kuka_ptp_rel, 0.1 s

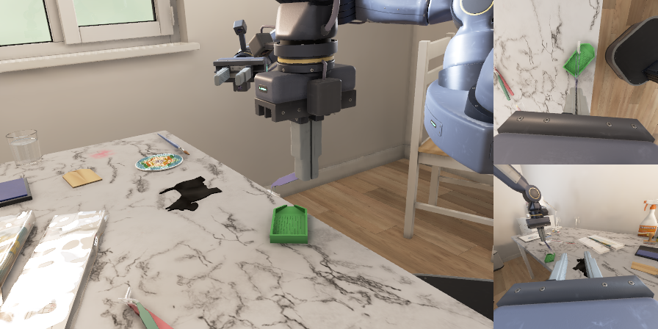R joints 16 79 45 69 33 46 62, 579 128 164, 0 100 -5, 100 0 0, 32. L joints 0 27 -45 100 5 47 89, 386 458 108, 0 0 -100, -75 -66 0, 1. Torso joints 462. Camera 329 942 300, 25 -90 -35, -97 -24 -6

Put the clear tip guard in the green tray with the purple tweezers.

L: PTP_REL {A1 1.36, A2 -0.32, A3 0.05, A4 0.93, A5 0.22, A6 -1.03, A7 -1.56}
L: GRIP(0.0)
